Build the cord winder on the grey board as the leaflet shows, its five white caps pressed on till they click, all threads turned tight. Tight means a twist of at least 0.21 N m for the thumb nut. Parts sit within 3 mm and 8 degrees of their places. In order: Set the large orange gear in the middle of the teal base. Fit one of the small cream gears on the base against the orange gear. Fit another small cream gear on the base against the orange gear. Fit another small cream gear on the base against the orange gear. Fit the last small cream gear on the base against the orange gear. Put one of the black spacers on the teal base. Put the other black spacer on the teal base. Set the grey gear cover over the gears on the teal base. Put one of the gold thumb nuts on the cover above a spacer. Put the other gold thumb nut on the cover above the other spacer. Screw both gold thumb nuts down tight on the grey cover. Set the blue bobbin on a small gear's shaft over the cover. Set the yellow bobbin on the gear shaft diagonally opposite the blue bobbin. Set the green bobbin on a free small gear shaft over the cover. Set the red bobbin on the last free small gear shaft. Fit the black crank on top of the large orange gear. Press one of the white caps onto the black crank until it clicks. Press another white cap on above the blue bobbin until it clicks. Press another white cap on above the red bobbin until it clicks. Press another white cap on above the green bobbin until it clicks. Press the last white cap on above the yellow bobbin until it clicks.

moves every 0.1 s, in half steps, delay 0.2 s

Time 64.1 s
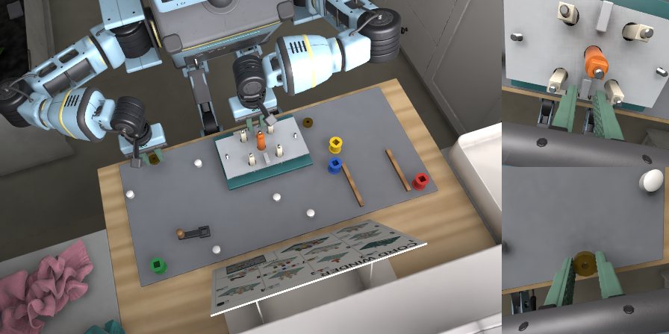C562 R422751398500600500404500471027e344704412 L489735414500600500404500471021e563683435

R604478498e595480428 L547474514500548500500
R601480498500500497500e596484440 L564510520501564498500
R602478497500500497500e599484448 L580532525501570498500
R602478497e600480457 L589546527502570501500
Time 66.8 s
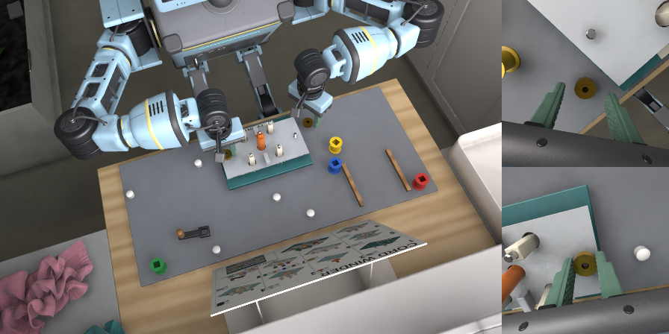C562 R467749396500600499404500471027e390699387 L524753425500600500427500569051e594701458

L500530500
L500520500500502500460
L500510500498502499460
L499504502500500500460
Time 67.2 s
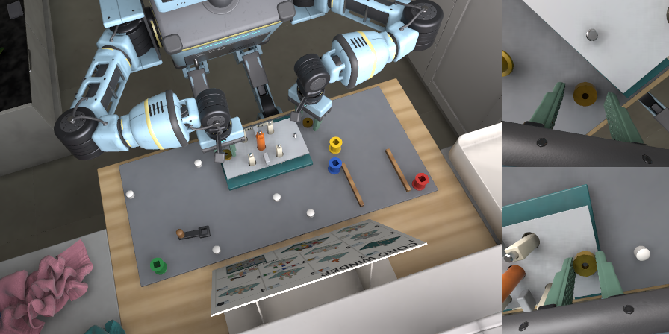C562 R467749396500600499404500471027e390699387 L524758425500600500427500569051e594704458

L499500502500500500470
L500496500
L498470499
L498444496500498500500
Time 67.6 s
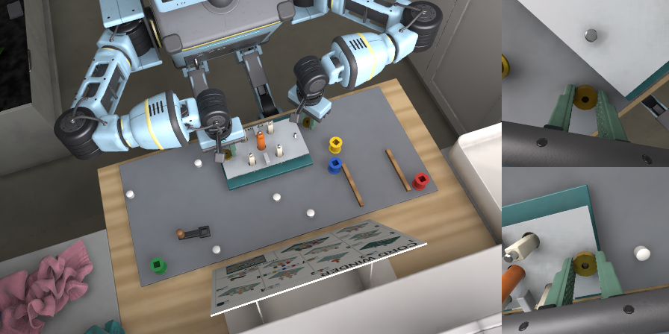C562 R467749396500600499404500471027e390699387 L524758425500600500428500569027e594704458

L493436489500496500500e489458491
L489446481500490500500
L486464479500468500500
L486480479500442500500
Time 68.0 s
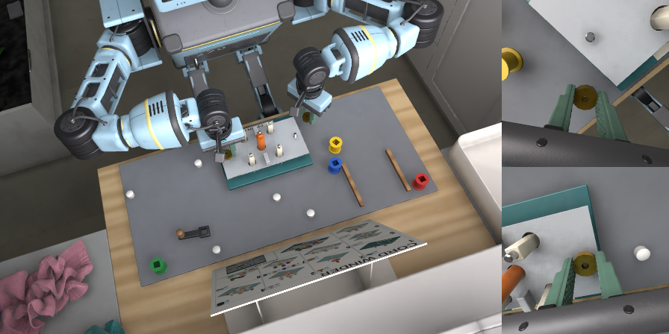C562 R467749396500600499404500471027e390699387 L523748423500600500426500567027e592697456

L484490475500432500500
L482494471500432500500e477486477
L477498464500432500500e473482473
L473500460500434500500
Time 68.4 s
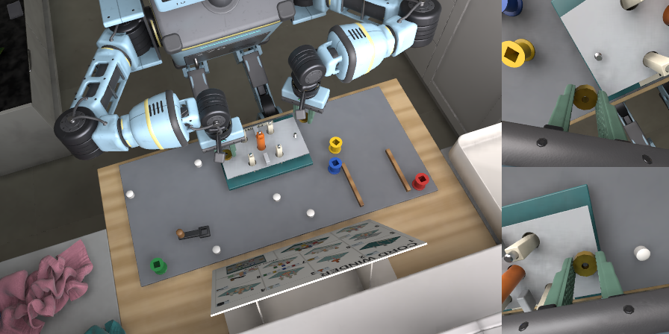C562 R467749396500600499404500471027e390699387 L520744418500600500405500531027e588694452

L478502467500434500500
L488504480500440500500
L495506491500464500500
hold
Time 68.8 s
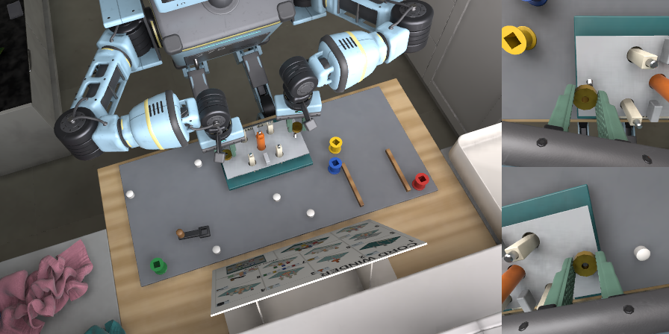C562 R467749396500600499404500471027e390700387 L515744411500600500402500482027e582693446

L500502500499498502500
hold
L500500500500500500500
L500500500
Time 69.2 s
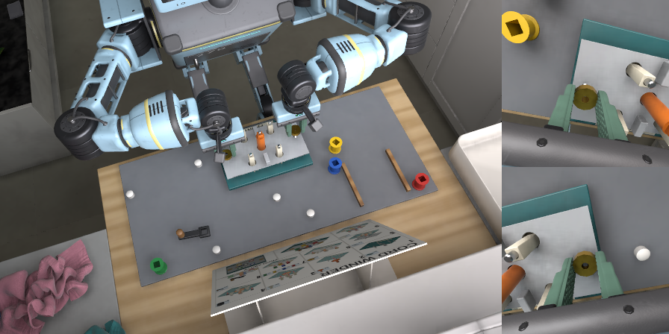C562 R467749396500600499404500471027e390700387 L514744410500600500404500471027e582693446

hold
L500504500
L500508500
L500512500
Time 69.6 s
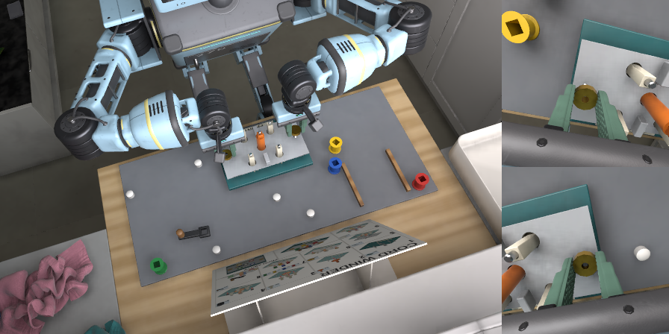C562 R467749396500600499404500471027e390700387 L514745410500600500404500472027e582693446

L500512500
L499510502
L500510503
L502512501
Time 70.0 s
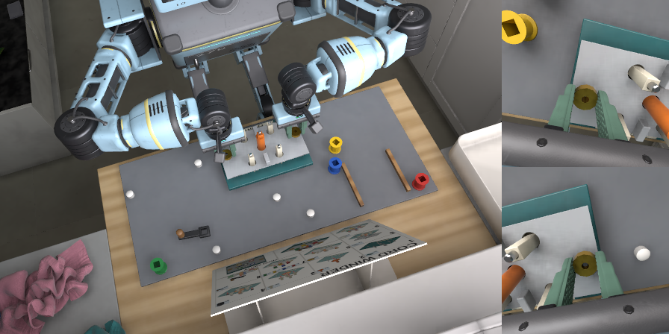C562 R467749396500600499404500471027e390700387 L514747410500600500404500472027e582695446

L500510500
L500506500
hold
hold
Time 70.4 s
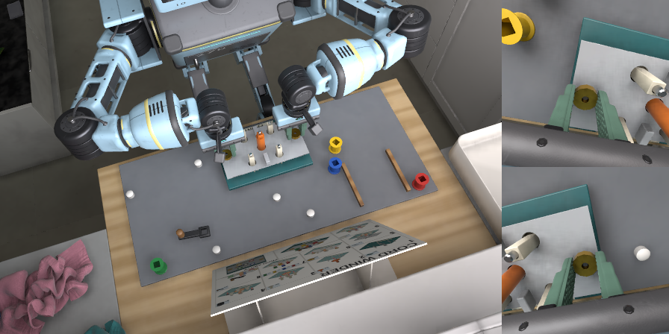C562 R467749396500600499404500471027e390700387 L514749410500600500404500472027e583696446

R499502502501546498500 L500504500500540500500e500500500
R499502502501592498500 L500504500500580500500
R499502502501608498500e499490502 L500504500500594500500
R499502502501612498500 L500504500500596500500
R499502502502612497500 L500504500500596500500e498504499
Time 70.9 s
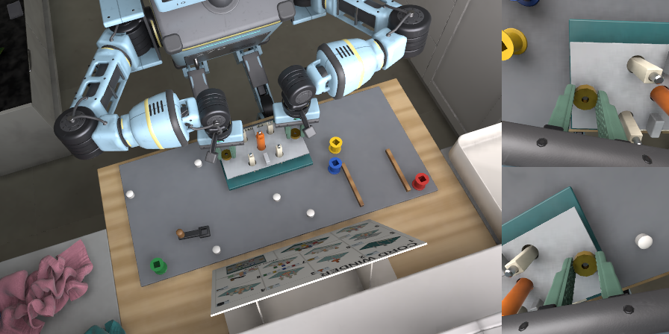C562 R467749396500600499401500514027e390698387 L514749410500600500400500509027e582696446

R499502502502604497500 L500504500500590500500
R499502502501576498500 L500504500500566500500
R499502502503544500500 L500504500500540500500
R499502502503520500500 L500504500500520500500
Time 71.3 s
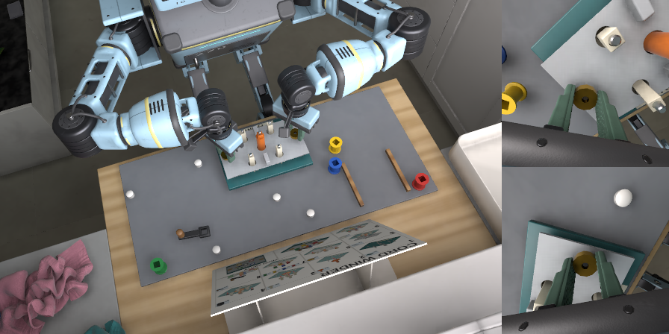C562 R467749396500600499439501579027e390697387 L514749410500600500427500569027e582697446

hold
hold
R500500500500500500500
hold
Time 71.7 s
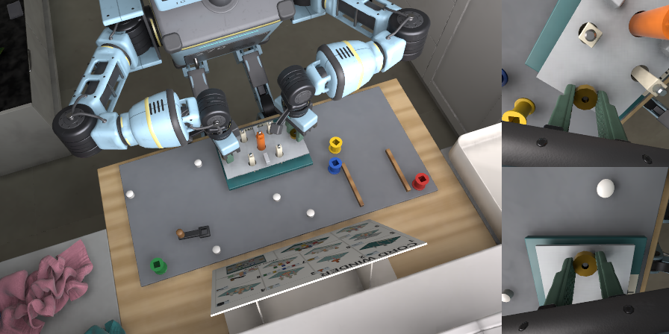C562 R467749396500600499450501587027e390697387 L514749410500600500437500577027e582698446

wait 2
R500500500500488500510 L500504500500488500510
R499500502500470500500 L502502501500472500500
R498500499500438500500 L502500501500438500500
R498498499500406500500 L500496500500404500500
R498498499499390502500e498504499 L500496500500388500500e502488504
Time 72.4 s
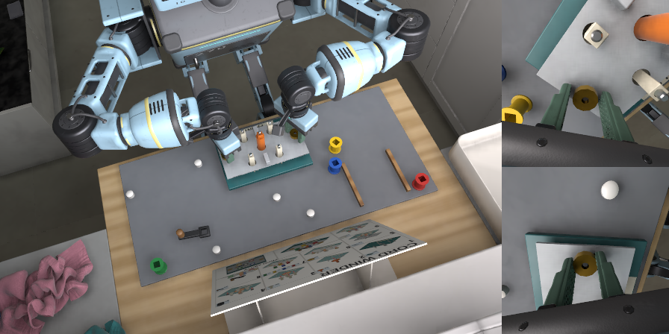C562 R467749396500600499430500572027e390698387 L515749410500600500420500560037e583698446

R498498499497386500500 L500498500500386500500
R500498500498386499500 L500498500500388500500e499486502
R500500500500386500500 L500500500500386500500
R500500500499386502500 L500500500500386500500
